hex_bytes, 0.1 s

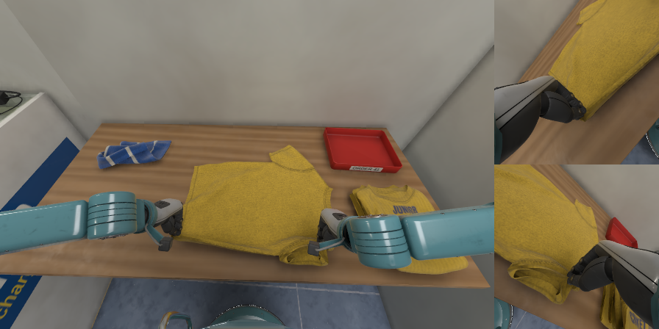R 192 512 175, -3 98 -18, 14 18 97, 0, tips 15 40 124, 21 48 125, 4 48 125. L -190 516 202, -4 98 -21, -23 -21 -95, 0, tips 14 -47 123, 22 -48 125, 4 -46 124. Base. Head 0 50. Camera 580, 0 77 64, 100 0 0

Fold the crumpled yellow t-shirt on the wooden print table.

8088657C08157F57FCFFF8008008008008008008008008007F87CC7D4800800800FFF800800800800800800800800800800800800800800
